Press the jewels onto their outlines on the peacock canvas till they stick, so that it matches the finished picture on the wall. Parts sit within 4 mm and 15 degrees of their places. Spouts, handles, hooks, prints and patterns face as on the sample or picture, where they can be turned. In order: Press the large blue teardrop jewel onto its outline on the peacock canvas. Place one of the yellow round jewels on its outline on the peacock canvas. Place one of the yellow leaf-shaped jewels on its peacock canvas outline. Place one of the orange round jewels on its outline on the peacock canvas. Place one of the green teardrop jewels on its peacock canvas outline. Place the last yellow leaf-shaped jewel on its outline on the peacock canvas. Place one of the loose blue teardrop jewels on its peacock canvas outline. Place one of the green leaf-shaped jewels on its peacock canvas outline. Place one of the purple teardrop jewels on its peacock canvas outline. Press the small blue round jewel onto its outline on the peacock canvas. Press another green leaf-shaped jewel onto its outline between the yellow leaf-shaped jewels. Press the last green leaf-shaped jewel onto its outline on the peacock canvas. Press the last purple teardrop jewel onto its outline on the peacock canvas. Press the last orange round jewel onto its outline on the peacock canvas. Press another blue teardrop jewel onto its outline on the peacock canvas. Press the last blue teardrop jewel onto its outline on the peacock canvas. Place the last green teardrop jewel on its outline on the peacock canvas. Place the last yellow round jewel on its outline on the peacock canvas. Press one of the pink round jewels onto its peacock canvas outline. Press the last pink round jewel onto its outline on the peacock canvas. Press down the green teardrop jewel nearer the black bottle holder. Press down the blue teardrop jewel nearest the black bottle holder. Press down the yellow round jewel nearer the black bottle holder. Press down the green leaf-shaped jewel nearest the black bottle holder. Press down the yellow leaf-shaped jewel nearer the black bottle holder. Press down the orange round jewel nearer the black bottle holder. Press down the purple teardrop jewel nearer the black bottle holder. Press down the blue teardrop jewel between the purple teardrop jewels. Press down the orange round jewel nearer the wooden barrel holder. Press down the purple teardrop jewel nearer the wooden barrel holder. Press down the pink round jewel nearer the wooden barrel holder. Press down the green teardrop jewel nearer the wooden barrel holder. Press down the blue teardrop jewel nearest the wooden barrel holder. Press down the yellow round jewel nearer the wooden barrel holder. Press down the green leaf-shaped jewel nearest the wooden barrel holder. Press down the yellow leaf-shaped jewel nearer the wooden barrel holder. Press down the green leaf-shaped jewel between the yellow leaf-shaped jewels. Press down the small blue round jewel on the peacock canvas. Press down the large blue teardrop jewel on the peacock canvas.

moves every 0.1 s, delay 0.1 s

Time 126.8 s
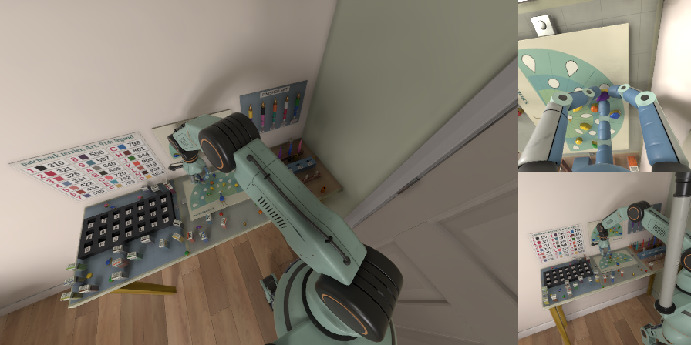C554 R428676367500600500521500598015t500485646i514507646m486507647e484567318

hold
R500502500500501500500
R500504501500503500500
R500508501t500503499i498500499
R500510501
R500509500
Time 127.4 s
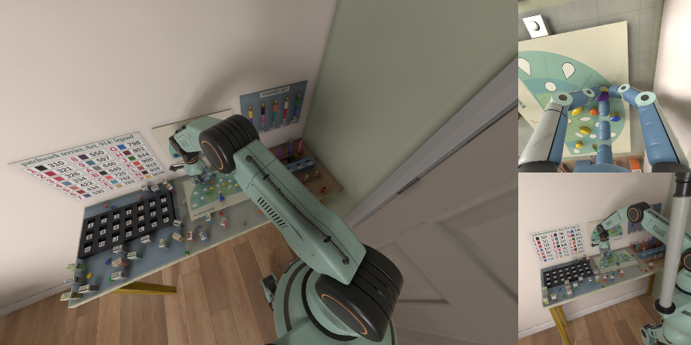C554 R428680368500600500524500597015t500485646i514507646m486508647e484569319

R500507500
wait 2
R500501500t500502499i499499500m502498499
R500500500t500501500m501499500
Rt500499500i501501500m499501500
R500499500t500497500i502502500m498501500
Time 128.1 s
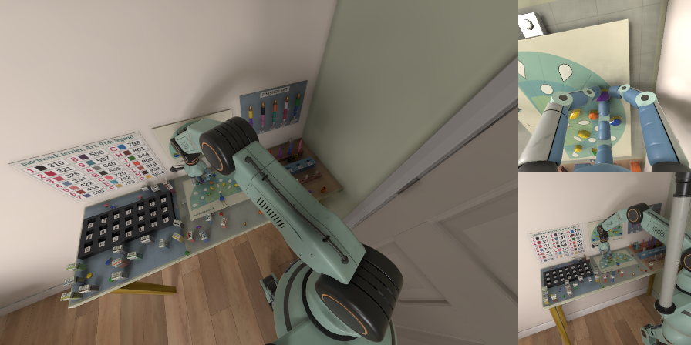C554 R428680368500600500524500597016t500484647i514508646m486508647e484570319

R500495500m498501500
R500490500i501500500
R500492499t500499500i501500500m499501500
R500496499m499501500
hold
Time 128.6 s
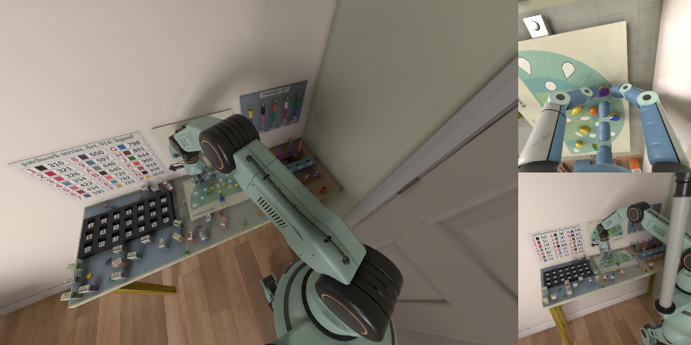C554 R428677367500600500524500597021t500482647i516509646m484509647e484568319

hold
Ri500501500
hold
R501499501t500505500i496498500m504498500
R504495502501500500500
R507491504501500501500t500505500m505498500
R510488506501499501500t500505500i496498500m505497500
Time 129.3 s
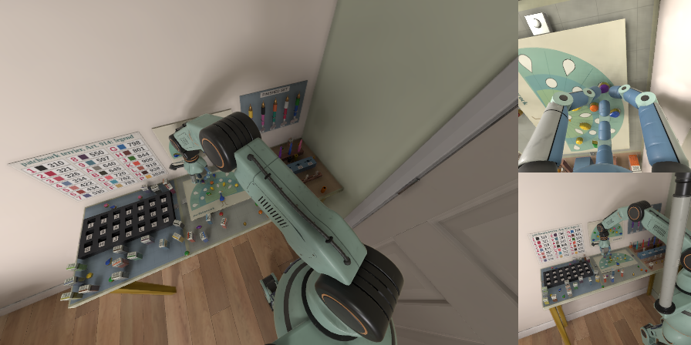C554 R430674369499600501523499597012t500487647i512507646m488507647e485565319

R512485507502499501500i496498500m504497500
R511477506502500501500t500501500i498499500m501499500
R511470505501499501500t500505498i494496497m507496496
R516473506501495501500t500501500i500499500m501500500
R524481509502490501500t500505498i495497497m506497497
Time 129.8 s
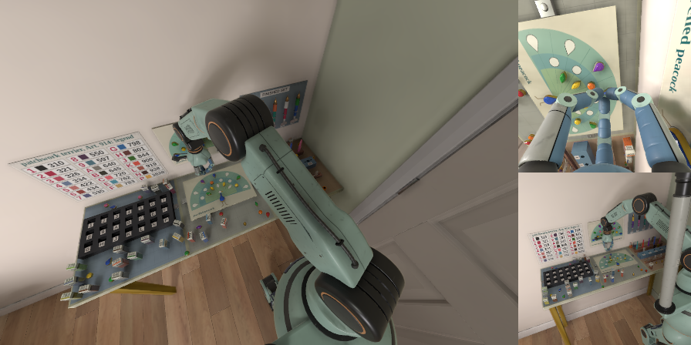C554 R438662373496600504518497598002t500491646i508505645m492504646e492554317

R535488514502486501500t500508496i490494494m510494494
R545493517502484502500t500499501i500500501m499501501
R550496521503487503500
R551496524503491503500t500498501
R552496526503494502500
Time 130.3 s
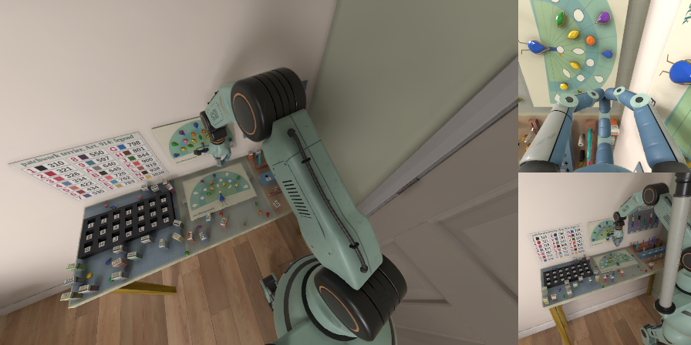C554 R463658384490599508495492600003t500491647i508504646m492505646e506544320

R552495528504495501500
R551494529505494500500
R548494529504493500500
R547494530504492501500
R546494529505493502500
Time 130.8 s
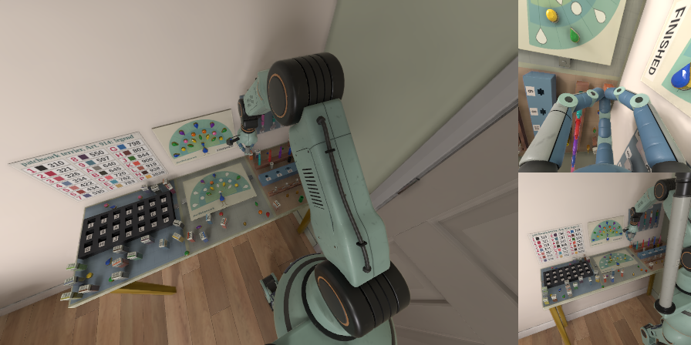C554 R488655400487598513484485598003t500490647i508504646m492505647e521541325

R545498525504498502500
R545502521502503502500
R538505518501505502500
R531507515501506502500
R522509511500509502500
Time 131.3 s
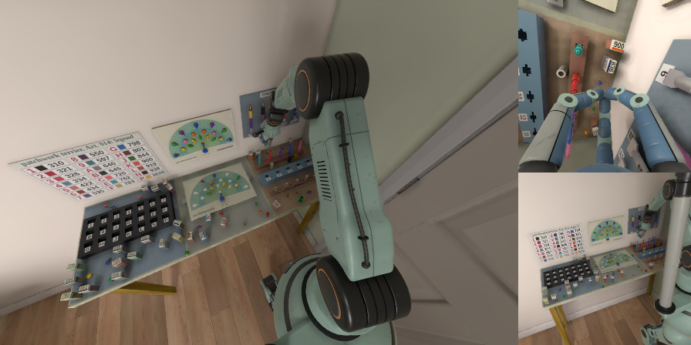C554 R510656412483597518489480597003t500490647i508504646m492505647e532543330

R515509508498511502500
R510509505498510501500
R504506502499506500500
R501504500499503500500
hold
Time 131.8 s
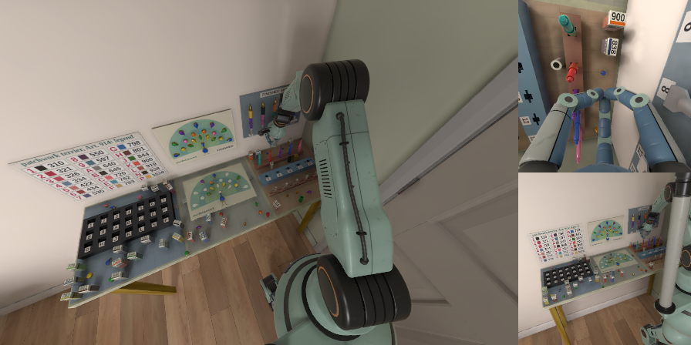C554 R515660414484597517503483599003t500490647i508504646m492505647e534547333

hold
R500500500
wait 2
R500500501501496499500t500497500i503502500m497501500
R499502501501491497500
R499505502502485495500
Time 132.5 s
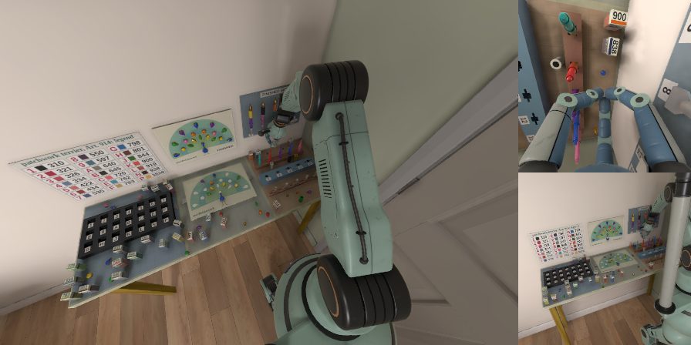C554 R514661414485597517493482598008t500488647i510506646m490506646e534547334

R499509503502481494500
R500517503500482493500
R501526502498487493500
R500531504497494495500
R497533505496499497500
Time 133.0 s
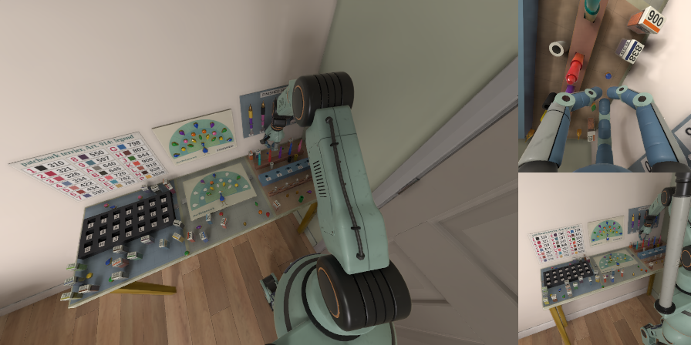C554 R515672416492599512469486594009t500487647i511506646m489506647e531556339

R493526504497502498500
R490517503498504498500
R491509502498503498500
R494504502499501498500
R497504501
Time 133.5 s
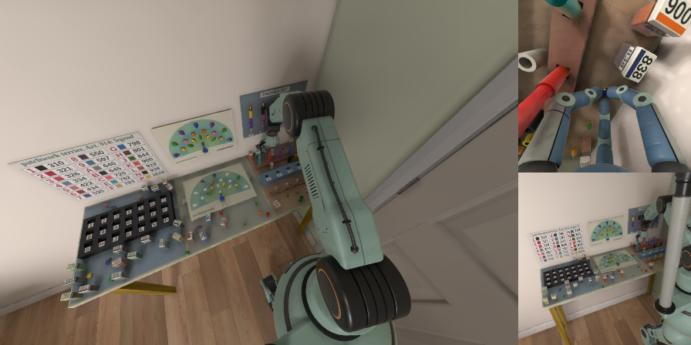C554 R510681417496600508472491596009t500487647i511506646m489506647e528566343

R499506500
R500505500
hold
hold
hold
